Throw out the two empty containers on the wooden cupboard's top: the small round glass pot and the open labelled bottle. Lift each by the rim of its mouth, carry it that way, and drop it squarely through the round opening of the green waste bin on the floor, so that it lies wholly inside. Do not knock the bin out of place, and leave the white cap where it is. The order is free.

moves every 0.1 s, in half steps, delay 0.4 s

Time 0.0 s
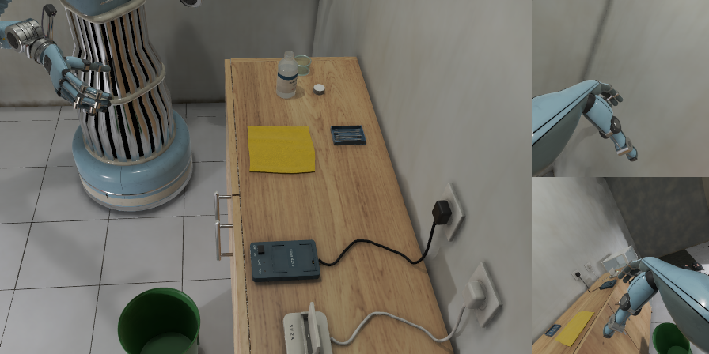C549 R411701492591538517523490403108t516523626i525655627m507655627r489656622l472656603e305712565 L538682653580542458450509414108t516477626i525345627m507345627r489344622l472344603e446731656

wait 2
Rr500488503l500497502
Rr499453501l502470515
Ri501500500r500421478l507428508
Rr501423450l509412473
Rr501454452l505438449
Rr502485471l502475456
Rr501498492l501496480
Rt500500499r501499497l502500496
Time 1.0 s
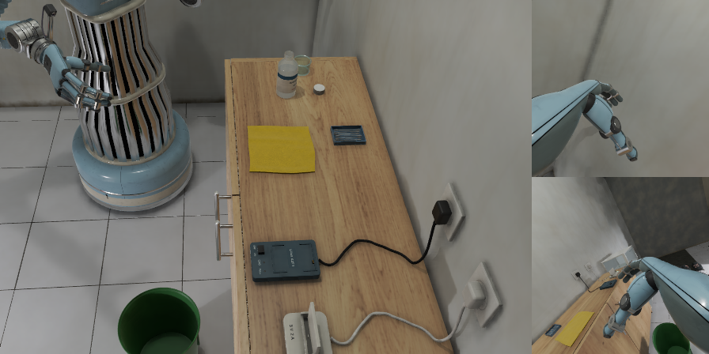C549 R411701492591538517523490403108t516523626i525655627m507655627r488592614l476605618e305712565 L538682653580542458450509414108t516477626i525345627m507345627r489344622l472344603e446731656

Rr500500497l502500497
Rt500501500i500499500m500499500r500500498l501501495
R512502501499498502500t500507502i500488500m500488500
R530506503498494503500t500509502
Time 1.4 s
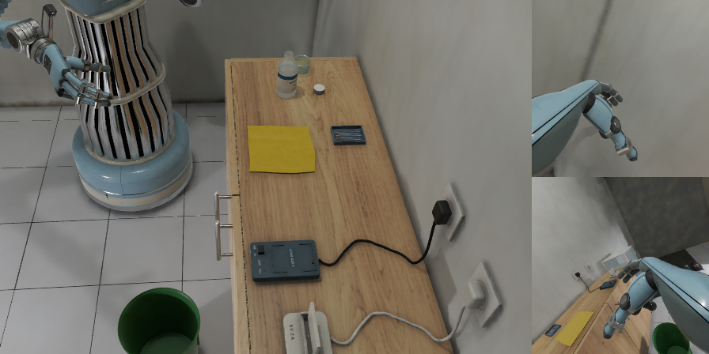C549 R411701491591538517523490403108t516523627i526655627m507655627r490563574l479560568e305712565 L538682653580542458450509414108t516477626i525345627m507345627r489344622l472344603e446731656

R552508508498490506500t500511500i500488500m500488500l501500499
R571508513497488508500t500511499i500488500m500488500
R585506521497488508500t500510499i500488500m500488500
R591504526495488509500i500488500m500488500
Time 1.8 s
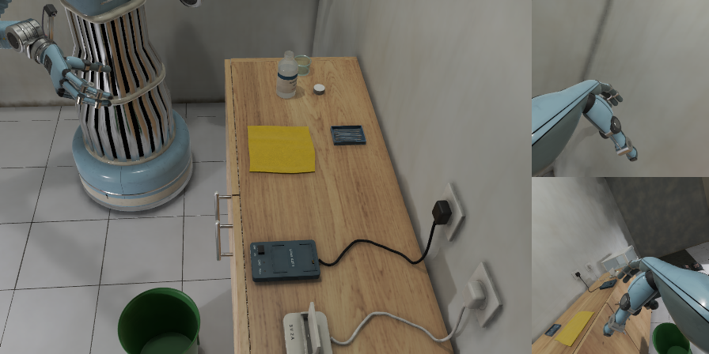C549 R413701492590539518524490403105t516527627i526648628m507649627r490563571l479561564e307713563 L537682653580542458450509414108t516477626i525345627m507345627r489344622l472344603e446731656

R593500530494486511500i500488500m500488500
R595496534495486509500t500505499i500495500m500495500
R594494536495488509500t500508500i500495500m500495500
R592490539495490509500t500512500i500497500m500497500
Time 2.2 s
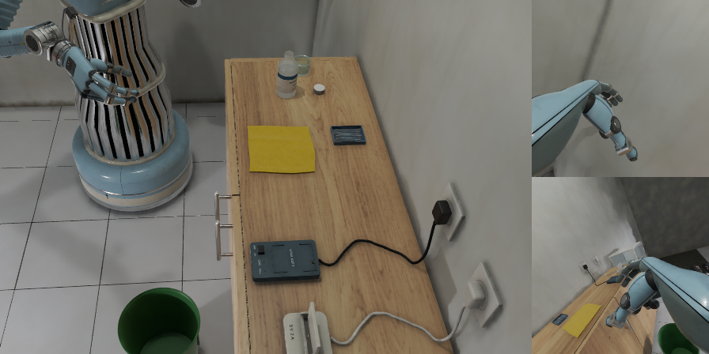C549 R432703496585545526534489407076t516539629i526632627m506632627r490563571l479561563e320719554 L538682653580542458450509414108t516477626i525345627m507345627r489344622l472344603e446731656

R592490542495490509500t500511500
R591488543494490511500t500502500i500497500m500497500r500500499l501500499
R589488545496490512500t500507500i499493499m500493499r500500497l501500496e593496469
R588488546497492510500t500503500i500498500m500498500r500500499l501500499e594492474
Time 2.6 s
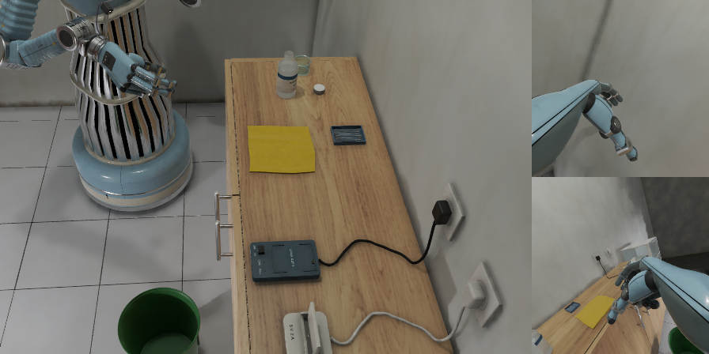C549 R450703503580551531543489410062t516546628i526625627m506625627r490563571l479561563e338724545 L538682653580542458450509414108t516477626i525345627m507345627r489344622l472344603e446731656

R587486548495492509500t500510500i500496500m500496500r500500497l501500497
R589488549496492512500t500499500i500504501m500504501r500500502l501500502
R587488551496492512500
R586488552496492512500i500504500
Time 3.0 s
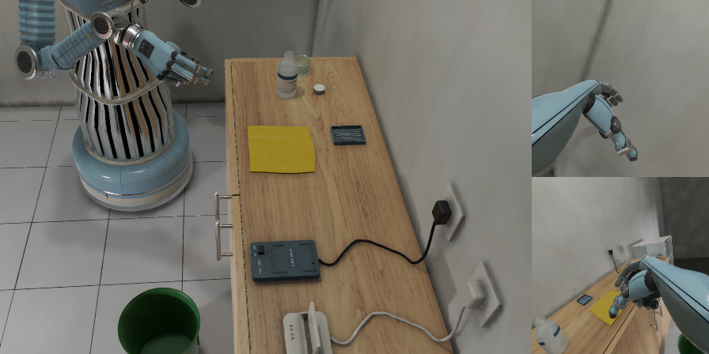C549 R470701513573559535550489414047t516555628i525619627m506619627r491563569l479561561e359724539 L538682653580542458450509414108t516477626i525345627m507345627r489344622l472344603e446731656

R585492554495494513500
R585496554496494515500
R579500552496494518500e585462508
R571506548496496518500e574458502
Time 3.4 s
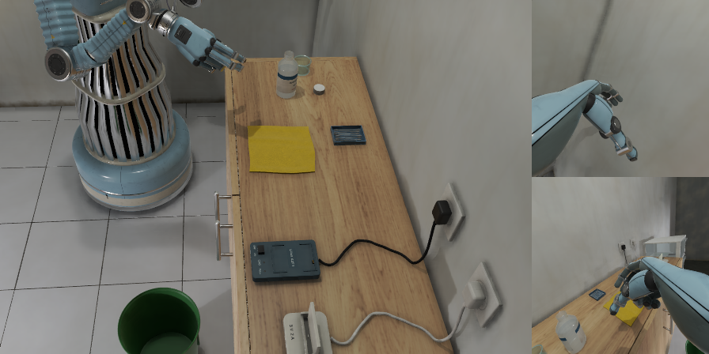C549 R489699524565566537556491417048t516557628i525621628m506622628r491563571l479561563e381720538 L538682653580542458450509414108t516477626i525345627m507345627r489344622l472344603e446731656

R558510540496496515500e556458493
R541514529499498512500e538466494
R522512514499500507500
R508506506
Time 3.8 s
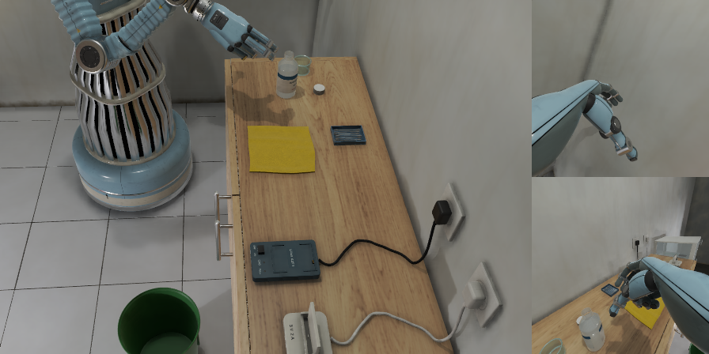C549 R507699535555575538560496420050t516556628i525622627m506622628r491563571l479561563e401712539 L538682653580542458450509414108t516477626i525345627m507345627r489344622l472344603e446731656

hold
R500500500
hold
hold
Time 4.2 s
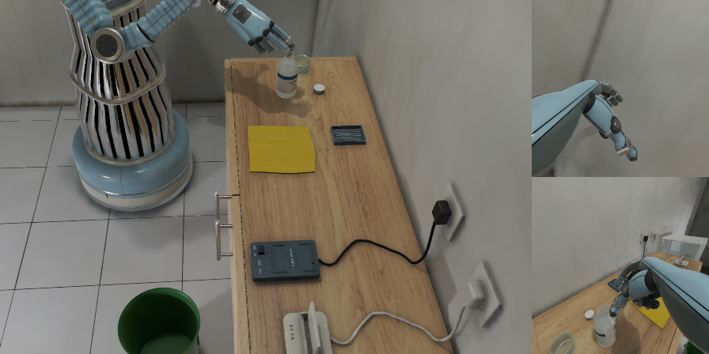C549 R515702541548579537561500421050t516556628i525622627m506622628r491563571l479561563e406707539 L538682653580542458450509414108t516477626i525345627m507345627r489344622l472344603e446731656

R502502501
R511520511502498501500e501490488
R521538522500498503500e505490491
R524546521e506498502
R521544522e504496501
R513538515e501498498
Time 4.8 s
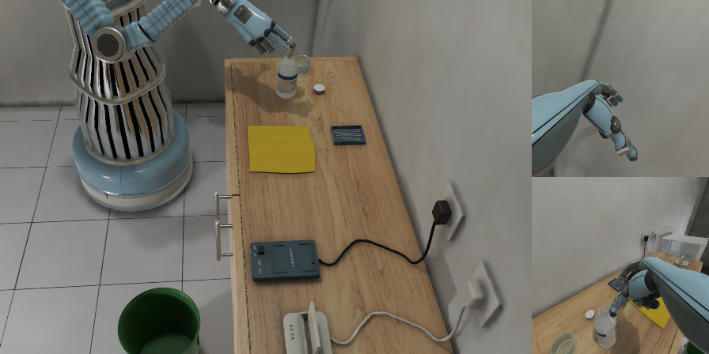C549 R516703541549579538561500421050t516556628i525622627m506622628r491563571l479561563e406706538 L538682653580542458450509414108t516477626i525345627m507345627r489344622l472344603e445731656

R507528508e499504502
R503518502e498506503
R500508500e498502503
Re499500502
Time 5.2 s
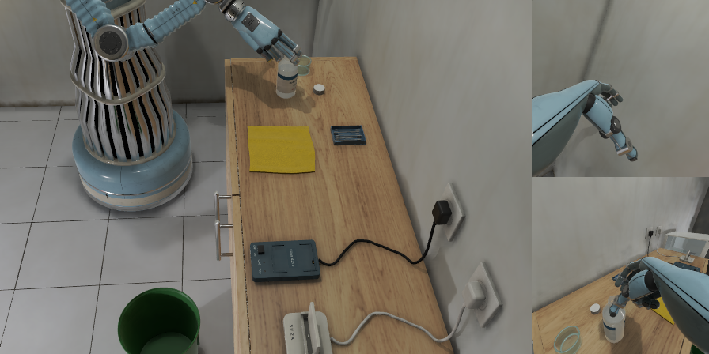C549 R521712546547580538562500422050t516556628i525622627m506622628r491563571l479561563e407705538 L538682653580542458450509414108t516477626i525345627m507345627r489344622l472344603e446731656

hold
hold
hold
hold
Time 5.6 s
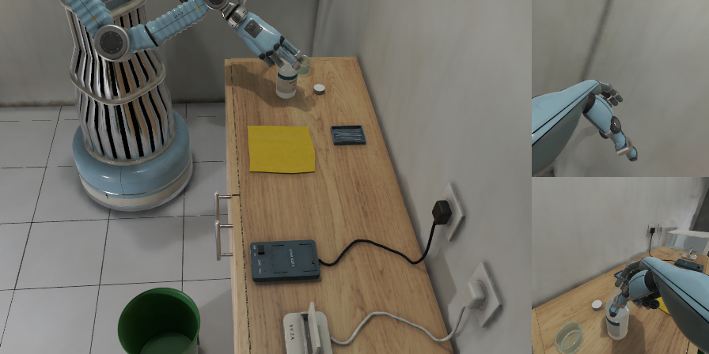C549 R521716546547580538562500421050t516556628i525622627m506622628r491563571l479561563e407706539 L538682653580542458450509414108t516477626i525345627m507345627r489344622l472344603e446731656

hold
hold
R499498502
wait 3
Rt500511499i500488500m500488500
hold
Rt500511499i500488500m500488500
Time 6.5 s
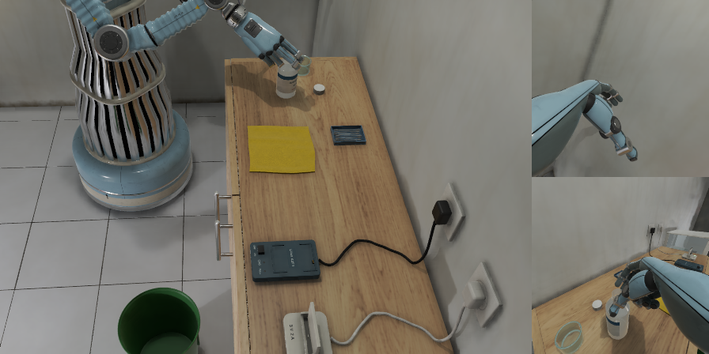C549 R521716547547580538562500422050t516556628i525622627m506622628r491563571l479561563e407706539 L538682653580542458450509414108t516477626i525345627m507345627r489344622l472344603e445731656

Rt500507501
Ri501500500m500500499
Rt500504499i500501500m500499499l501500499
Rt500505498i500499500m500497499r500500496l501500496
Rt500504498
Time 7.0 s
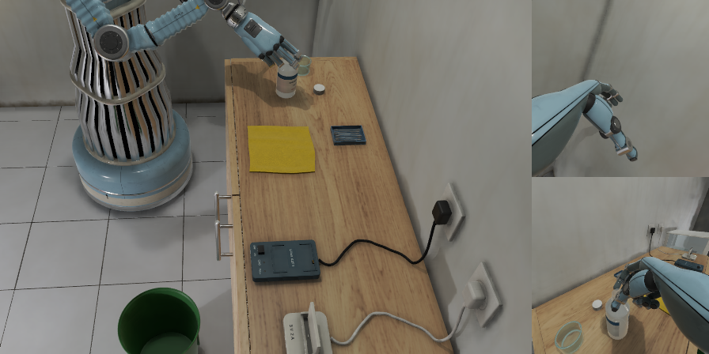C549 R521716547547580538562500422026t516567627i526609627m506610628r491563571l479561563e407706539 L538682653580542458450509414108t516477626i525345627m507345627r489344622l472344603e445731656

R498492499t500503500i500499500m500497500r500500496
R498480499t500503500r499500496l501500497
R500466500i499499499r499500496l501500497
R500454500t500503500i499497499r499500496l501500497
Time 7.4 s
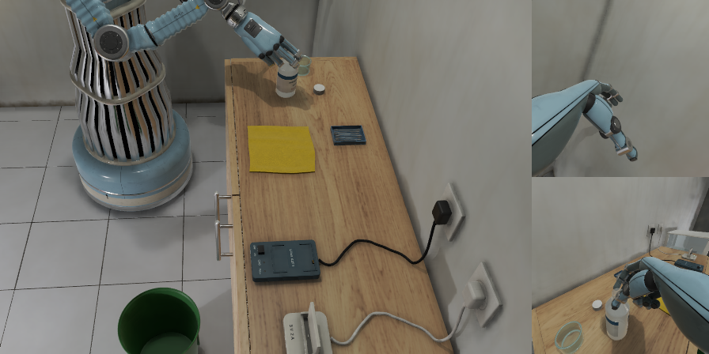C549 R521716547547580538562500422024t516570627i526609627m507611627r491563568l480561560e407706539 L538682653580542458450509414108t516477626i525345627m507345627r489344622l472344603e445731656

R499450502t500502500i500498499r500500496l500500497
R499452502i500498500r500501497l500500497
R500468500
R500486500
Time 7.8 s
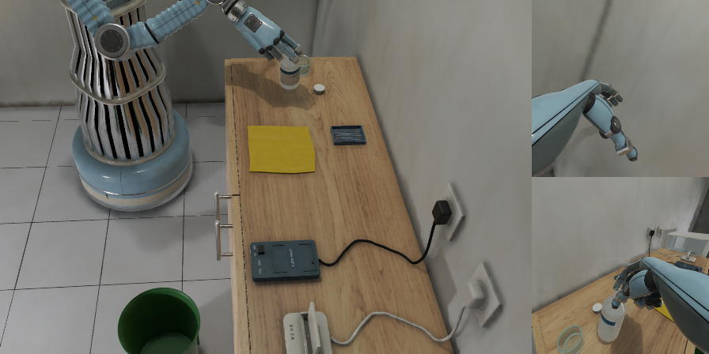C549 R521709546547580538562500421021t516571627i525609627m507609627r491562564l479561556e409704538 L538682653580542458450509414108t516477626i525345627m507345627r489344622l472344603e445731656

hold
Rt500503500i500494500m500495500
Rt501505498i500495500r499501501l501500500
R495496491500502500500r499500502l501500501
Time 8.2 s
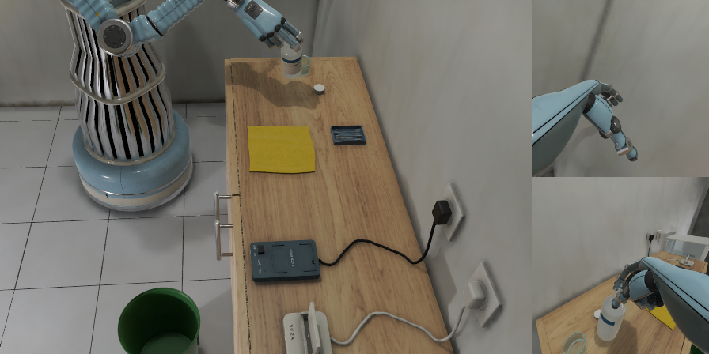C549 R521702547547580538562500422021t516571628i526609627m507609627r491563561l479561554e411701537 L538682653580542458450509414108t516477626i525345627m507345627r489344622l472344603e445731656

R484490475500506500500e491496483
R471486457499508502500m500497499l501500501e481496472
R458484440499510502500l501500501e472498468
R451484429497512500500t500504499i499497499r500500501l501500501
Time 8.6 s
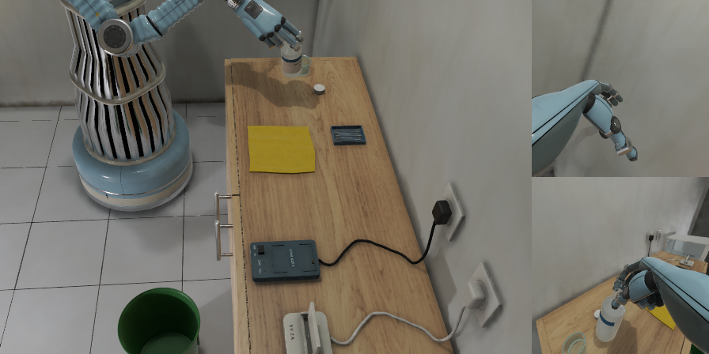C549 R521702546548580538562500421020t516571627i526608628m507608628r490563562l479561554e411701537 L538682653580542458450509414108t516477626i525345627m507345627r489344622l472344603e445731656

R445488421496512502500m500498499r500500502l501500502
R443492417498512503500r500500503l501500502
R443498414498514503500t501504499i500498500r500500503l501500502e450500463
R443502414498514503500r500500503l501500502e446498465
